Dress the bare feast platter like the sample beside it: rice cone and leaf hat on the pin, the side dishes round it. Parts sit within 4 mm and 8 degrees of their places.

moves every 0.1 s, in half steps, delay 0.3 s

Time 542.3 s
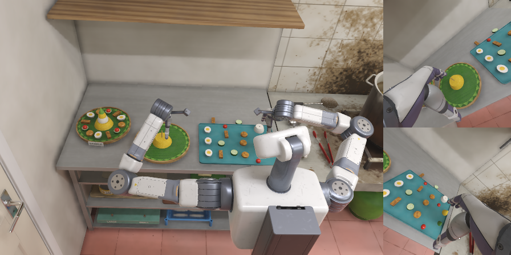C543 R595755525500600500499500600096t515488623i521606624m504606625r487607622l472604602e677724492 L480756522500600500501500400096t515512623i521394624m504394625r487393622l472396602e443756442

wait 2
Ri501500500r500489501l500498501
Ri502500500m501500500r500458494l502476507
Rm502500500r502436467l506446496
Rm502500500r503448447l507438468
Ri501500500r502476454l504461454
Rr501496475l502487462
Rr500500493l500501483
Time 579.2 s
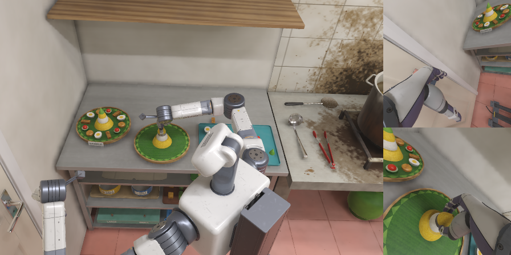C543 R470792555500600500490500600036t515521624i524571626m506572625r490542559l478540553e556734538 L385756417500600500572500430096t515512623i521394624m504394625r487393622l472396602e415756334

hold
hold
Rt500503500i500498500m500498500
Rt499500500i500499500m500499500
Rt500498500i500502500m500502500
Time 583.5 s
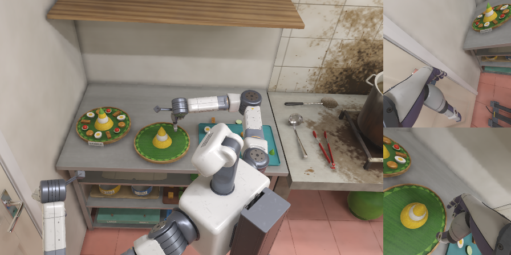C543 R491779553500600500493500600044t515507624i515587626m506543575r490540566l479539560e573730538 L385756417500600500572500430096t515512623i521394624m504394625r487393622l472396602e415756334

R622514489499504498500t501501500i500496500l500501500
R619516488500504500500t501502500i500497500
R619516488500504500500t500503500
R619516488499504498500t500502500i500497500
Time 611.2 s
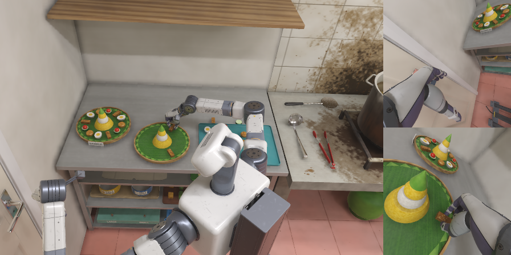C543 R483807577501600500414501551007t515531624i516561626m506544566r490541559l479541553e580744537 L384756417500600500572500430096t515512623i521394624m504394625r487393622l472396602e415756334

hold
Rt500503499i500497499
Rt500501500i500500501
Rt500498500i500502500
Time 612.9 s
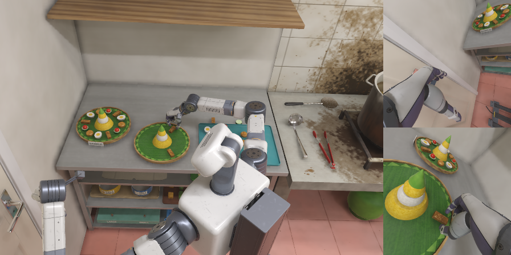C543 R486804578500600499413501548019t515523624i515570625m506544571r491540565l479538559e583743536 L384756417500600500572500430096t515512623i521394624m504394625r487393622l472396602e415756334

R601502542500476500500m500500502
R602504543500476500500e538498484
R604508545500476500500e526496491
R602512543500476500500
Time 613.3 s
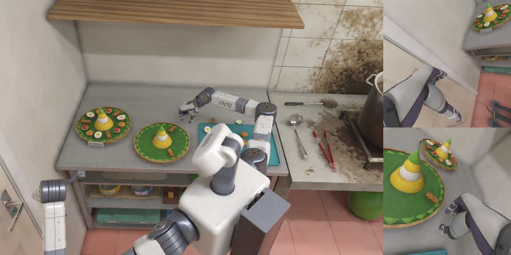C543 R504800586500600500407500536019t515523624i515570625m506544573r491540565l478539560e594743533 L385756417500600500572500430096t515512623i521394624m504394625r487393622l472396602e415756334

R598514541500476500500
R593516538500476500500
R577516532500476500500
R555514524500480500500
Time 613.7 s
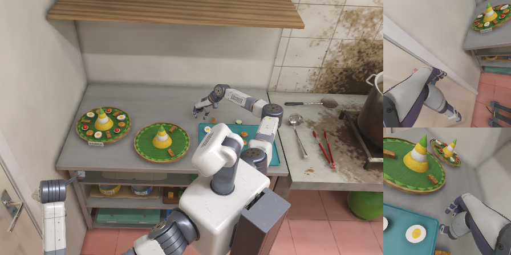C543 R524801595500600500402500521019t515523624i515570625m506543574r491540565l478539560e600742531 L385756417500600500572500430096t515512623i521394624m504394625r487393622l472396602e415756334

R530508513500486500500
R515504506
R504502502500498497500
hold
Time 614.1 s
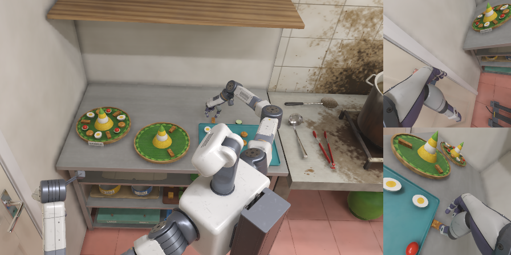C543 R539804601500600499400500507019t515523624i515570625m506543574r491540565l478539560e599745532 L385756417500600500572500430096t515512623i521394624m504394625r487393622l472396602e415756334

hold
hold
R503516500500498500500
R504532499
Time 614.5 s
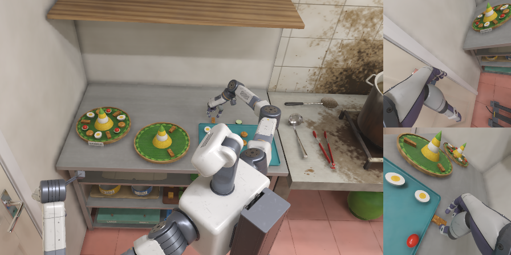C543 R541805602500600500400500503019t515523624i515570625m506543574r491540565l478539560e598745532 L385756417500600500572500430096t515512623i521394624m504394625r487393622l472396602e415756334

R503540500
R501534502
R500524500
R500516500
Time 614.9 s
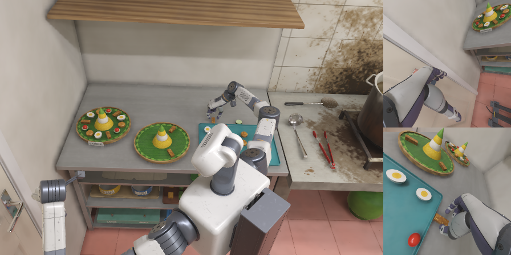C543 R542809602500600499400500502019t515523624i515570625m506543574r491540565l478539560e597746532 L385756417500600500572500430096t515512623i521394624m504394625r487393622l472396602e415756334

R500508500
hold
hold
hold
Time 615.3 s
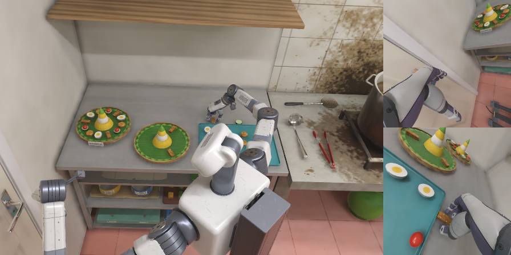C543 R542813602500600500400500502019t515523624i515570625m506543574r491540565l478539560e596748532 L385756417500600500572500430096t515512623i521394624m504394625r487393622l472396602e415756334

Rt500505500i500495500
hold
Ri500495500
Rt500504500i500495500
Rt500504500i500495500
Ri501495500
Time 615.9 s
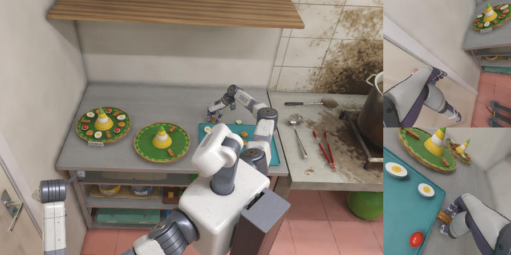C543 R542813602500600500400500502014t515527624i515567625m506543574r491540565l478539560e596748532 L385756417500600500572500430096t515512623i521394624m504394625r487393622l472396602e415756334

Rt500501500
Rt500503499i500496499m500500499l501500499
Rt500505498i500494498m500500497r500500498l501500497
Rt501507498i501493498r500500497
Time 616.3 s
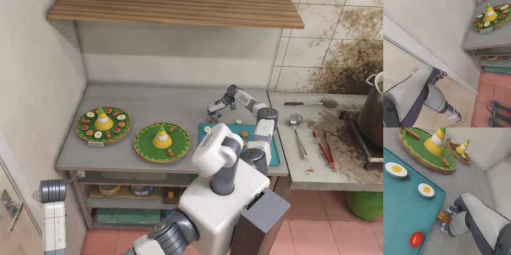C543 R542813602500600500400500502008t515530624i515563626m506544574r491540565l478539560e596748532 L385756417500600500572500430096t515512623i521394624m504394625r487393622l472396602e415756334

R498492501m500500497
R497478502501500502500m500500497r500500497l500500498
R482462509501506502500m500500497l500500498
R457452520500514500500m500500497r499501498
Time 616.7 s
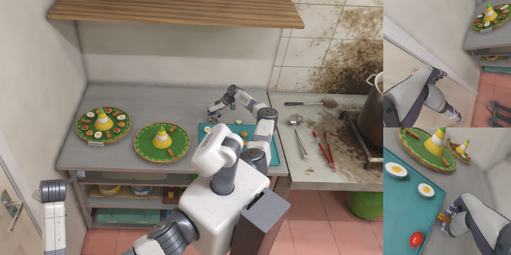C543 R542813602500600500400500502007t515530624i515561625m507544572r491540564l479539557e596748532 L385756417500600500572500430096t515512623i521394624m504394625r487393622l472396602e415756334

R427452522500526500500e471478514
R409458518500534500500m500500498r499501498l500501499
R401466504502538499500
R401474492500540500500
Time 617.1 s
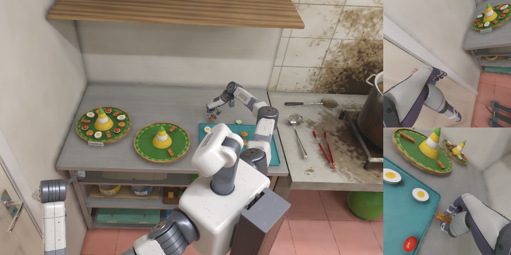C543 R539807604500600500400500506007t515530624i516561625m507544569r491540561l479539555e595747533 L385756417500600500572500430096t515512623i521394624m504394625r487393622l472396602e415756334

R400478480501542502500
R398484471501542502500
R400488463500542500500
R403492458500540500500
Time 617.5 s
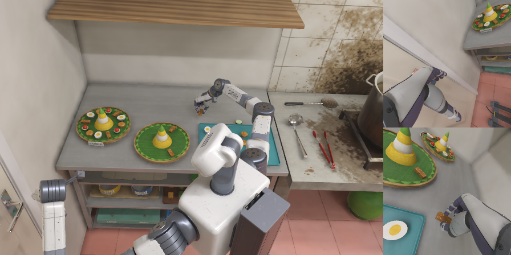C543 R520800605501600500404501530007t515530624i516561625m507544567r490541559l478540554e590743535 L385756417500600500572500430096t515512623i521394624m504394625r487393622l472396602e415756334

R404494452500540500500e460482510
R407496450501542502500e457482510
R409496446501542502500e449482508
R413500440500542500500
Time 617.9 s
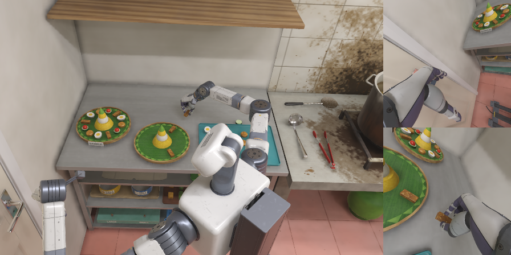C543 R501798599501600500416500555007t515530624i516561625m507544567r490541559l478540554e585740536 L385756417500600500572500430096t515512623i521394624m504394625r487393622l472396602e415756334

R412500439498542501500
R415504436498542501500
R416506435500542500500
R418506434500542500500e405500496
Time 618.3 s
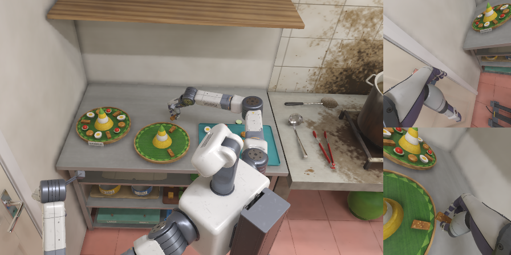C543 R483797588500600501434500575007t515530624i516561625m507544567r490541559l478540554e575737538 L385756417500600500572500430096t515512623i521394624m504394625r487393622l472396602e415756335

R421508432500542500500e403498490
R423508430500542500500e398502484
R423510430500540500500e395508476
R424512432500540500500e394510469
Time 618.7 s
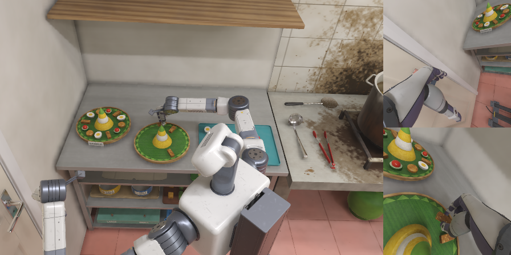C543 R469798577500600500454500589007t515530624i516561625m507544567r490541559l478540554e559738538 L385756417500600500572500430096t515512623i521394624m504394625r487393622l472396602e415756334

R434510439500538500500e402508466
R454510455500532500500
R471504474500522500500
R487504490500512500500
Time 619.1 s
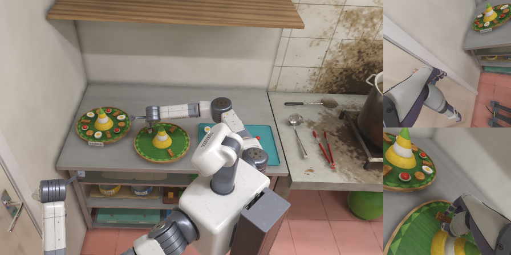C543 R452800562500600500484500599007t515530624i516561625m507544567r490541559l478540554e539739534 L385756417500600500572500430096t515512623i521394624m504394625r487393622l472396602e415756334

hold
R500500500
hold
hold
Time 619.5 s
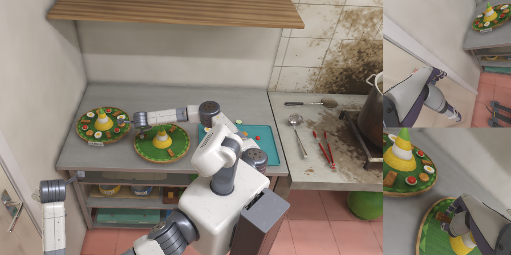C543 R445801555500600500500500600007t515530624i516561625m507544567r490541559l478540554e528740529 L384756417500600500572500430096t515512623i521394624m504394625r487393622l472396602e415756335

R500514500499502498500
R501528502497504500500
R501536502
R500532500
R500522500
R500516500
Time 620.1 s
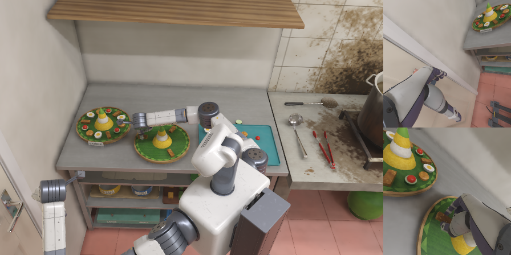C543 R445804555501600500502500600007t515530624i516561625m507544567r490541559l478540554e527741528 L385756417500600500572500430096t515512623i521394624m504394625r487393622l472396602e415756334

Rt502506499i500495499r500501499l500500499
hold
hold
hold
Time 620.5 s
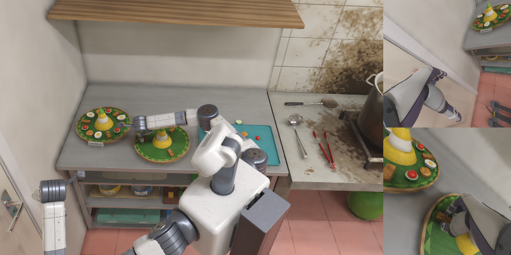C543 R445808555500600499502501600007t515530624i516561625m507544567r490541559l478540554e527744528 L385756417500600500572500430096t515512623i521394624m504394625r487393622l472396602e415756334

Rt501504499i501496499
Rt500501500i500498500
Rt500499500i500501500
Rt500497500i500503500
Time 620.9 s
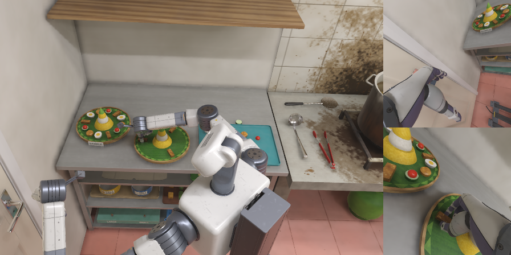C543 R445809555500600499502501600007t516531624i515561626m507544567r490542558l478540553e527744528 L385756417500600500572500430096t515512623i521394624m504394625r487393622l472396602e415756334

Rt500495500i500505500
Rt499492500i499509499m500500502r500500502l501499502
Rt499496500i499506499l501499504
Rr500497504l500500503
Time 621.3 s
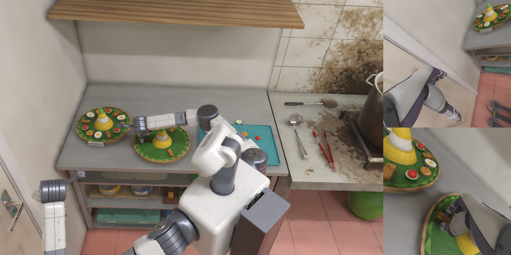C543 R445809555500600499502501600009t516529624i515563626m507544567r490542558l478540553e527744528 L385756417500600500572500430096t515512623i521394624m504394625r487393622l472396602e415756334

R500498500m500500502r500498504l500500503
R500486500
R502470496503498500500m500500502r500500502
R511458474503490500500m499500502r500500502l500500502
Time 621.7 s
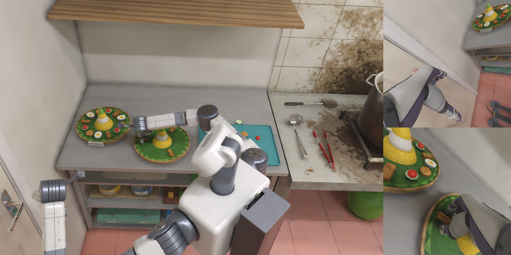C543 R445809555500600499502501600019t515523624i515570625m507544568r490542560l479539556e527744528 L385756417500600500572500430096t515512623i521394624m504394625r487393622l472396602e415756334

R520456450500480500500e537470520
R535462436500470500500m500500502l501500501e558468527
R549472436500462500500m500500502r500501501e569474528
R564484442499460498500m500500502e584484529
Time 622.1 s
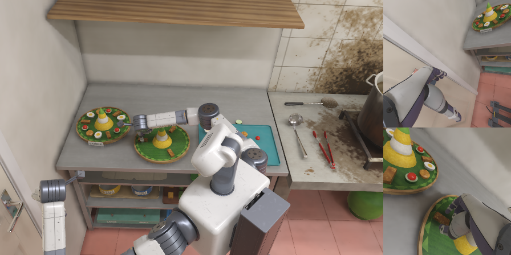C543 R446804554500600500500500600018t515524624i515570625m507544570r490539564l478539558e528742529 L384756417500600500572500430096t515512623i521394624m504394625r487393622l472396602e415756334

R570486450497458500500m500500502e592486526 Le500502500
R578494457497458500500
R581496464500458500500
R582498473500458500500
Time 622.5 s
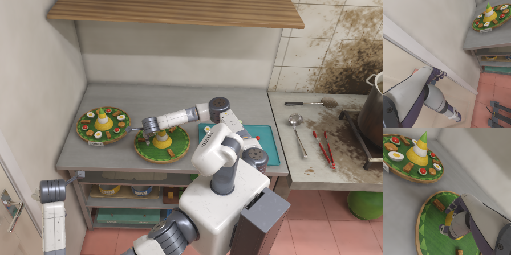C543 R454798542500600501477499597018t515524624i515571625m506543573r490540566l479540559e541737534 L384756417500600500572500430096t515512623i521394624m504394625r487393622l472396602e415756334

R584500479500460500500
R588502484499460498500
R589504488499458498500e619496488
R588506494499458498500e626494481
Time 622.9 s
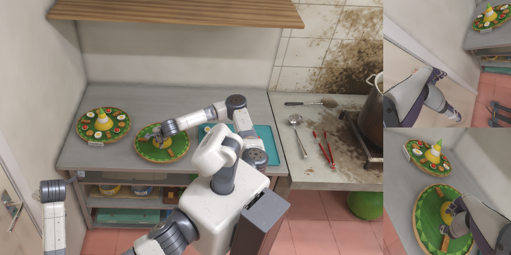C543 R468797535500600501454499589018t515524624i515571625m506543574r490540566l479540559e561736538 L385756417500600500572500430096t515512623i521394624m504394625r487393622l472396602e415756334

R588506497498458501500e626496471
R588506501498460501500
R590506503500460500500
R588508504500460500500
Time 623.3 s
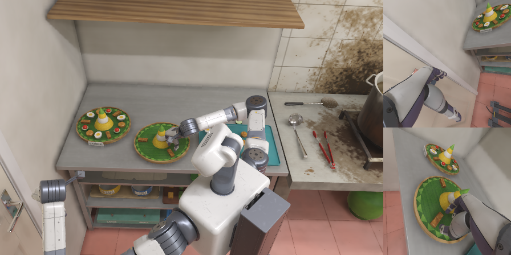C543 R487798532500600501429500570018t515524624i515571625m506543574r490540566l479540559e585736536 L385756417500600500572500430096t515512623i521394624m504394625r487393622l472396602e415757334

R588510507499458498500
R587512510499458498500
R587512512499458498500
R587514512500458500500
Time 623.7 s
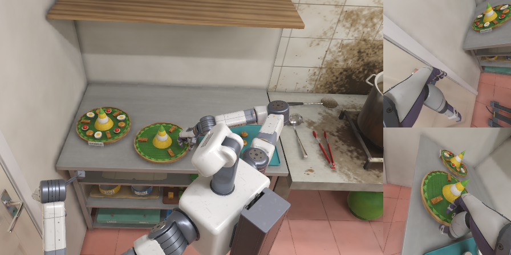C543 R504799533500600500412500548018t515524624i515571625m506543574r490540566l479540559e608736528 L385756417500600500572500430096t515512623i521394624m504394625r487393622l472396602e415757334

R582512513500458500500
R567510510500464500500
R546508505500472500500
R524506502500482500500
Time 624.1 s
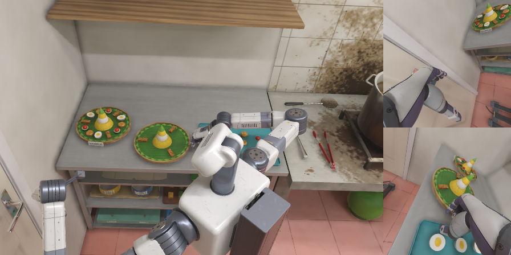C543 R521801535500600500403500522018t515524624i515571625m506543574r490540566l479540559e624737516 L385756417500600500572500430096t515512623i521394624m504394625r487393622l472396602e415757334

R511504502500490500500
hold
hold
hold
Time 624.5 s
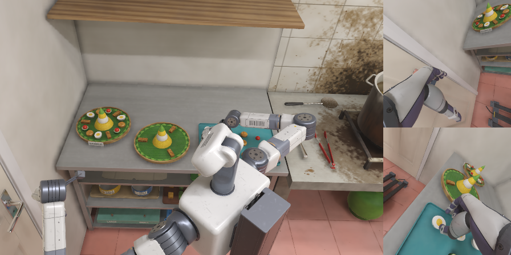C543 R531803536500600500400500503018t515524624i515571625m506543574r490540566l479540559e630737510 L385756417500600500572500430096t515512623i521394624m504394625r487393622l472396602e415757335

R503516500500500497500t500493500i500506500
R504532499t500491500i500508500
R504538499
R502532499t500496500
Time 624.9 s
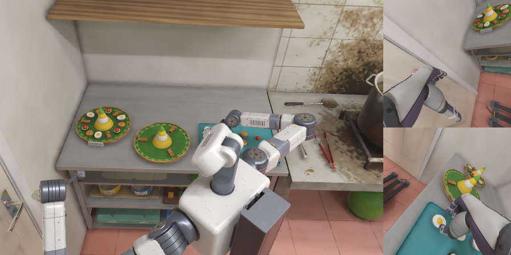C543 R532803536500600500400500501018t515523624i515571625m506543574r490540566l479540559e630737510 L385756417500600500572500430096t515512623i521394624m504394625r487393622l472396602e415757335

R500524500
R500518500
hold
hold
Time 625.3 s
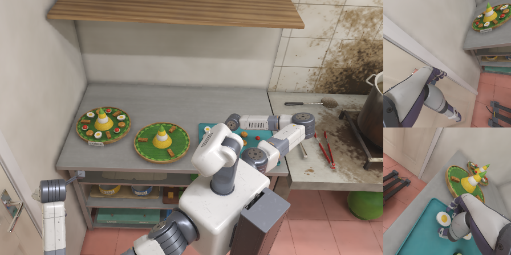C543 R533809536501600500400501501031t515515624i515578625m506543574r490540566l479540559e629737511 L385756417500600500572500430096t515512623i521394624m504394625r487393622l472396602e415757335

hold
Rt500506500i500495500
hold
Rt500506500
Rt500504500i500496500
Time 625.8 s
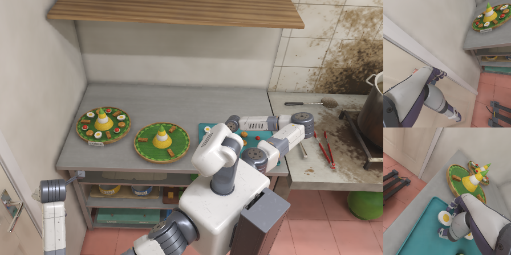C543 R533812536501600500400501501031t515515624i515578625m506543574r490540566l479540559e629737511 L385756417500600500572500430096t515512623i521394624m504394625r487393622l472396602e415757335

Rt500504500i500496500
Rt500504500i500496500
Rt500504500i500496500
Rt499500500i500501500
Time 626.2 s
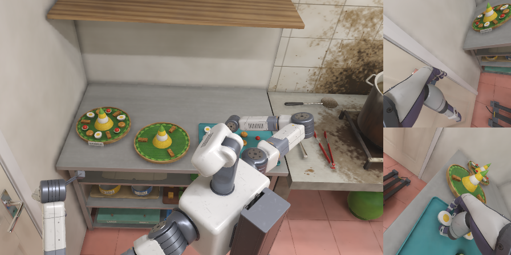C543 R533812536501600500400501501022t515521624i515574625m506543574r490540566l479540559e629737511 L385756417500600500572500430096t515512623i521394624m504394625r487393622l472396602e415757335

Rt500504499i501496499m500500499r500500499
Rt500505499i501495499m500500497r500500497l500500497
R500498500i501494499
R500486500m500500497r500500497
R494472499t501505499m500500497r500500497l500500498
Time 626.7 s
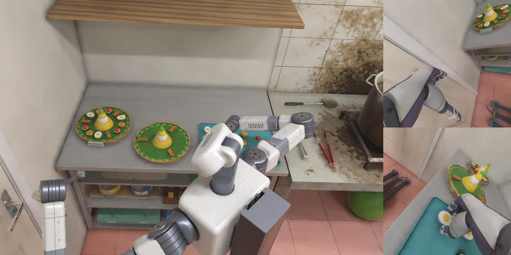C543 R533811536501600500400501501019t515523625i515572625m506543574r490540566l479540559e629737511 L385756417500600500572500430096t515512623i521394624m504394625r487393622l472396602e415757335

R470456497m500500497l500500498
R442450493498500501500m500500497r500501498l500501498
R417454492
R401466492
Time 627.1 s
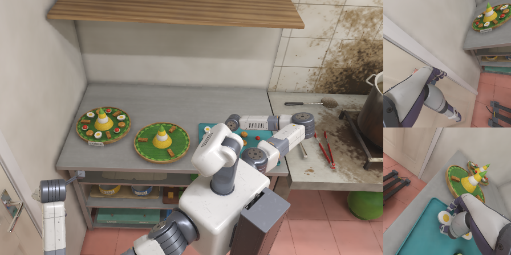C543 R532809536501600500400501501017t515524624i516570625m506543570r490540562l479540556e629736511 L385756417500600500572500430096t515512623i521394624m504394625r487393622l472396602e415757335

R394476489m500501499r500501499l500500499
R392482489e408490564 Le500498500
R390488487e403486560
R390492490e398486554
